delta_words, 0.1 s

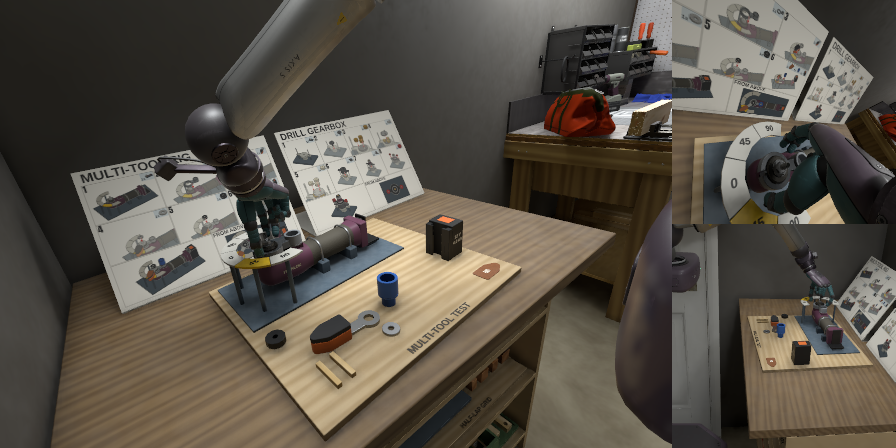R -161 252 539, 2 100 0, 6 0 100, 67, tips 15 5 124, 24 87 125, 7 87 125, -10 40 61, -21 39 55. Base. Camera 373, -5 40 92, 99 12 0

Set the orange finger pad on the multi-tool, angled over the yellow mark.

R up 15 tipleft 1 close 2t500501500i499499500m500500500r500500501l500500501 B500500500
